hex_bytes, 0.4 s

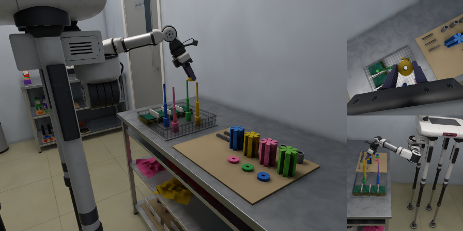R 76 205 1119, 43 89 12, 28 0 -96, 38. Base. Camera 471, -2 33 94, 100 5 0

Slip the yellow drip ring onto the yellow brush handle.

8A57D785781E81A811C1E800800800
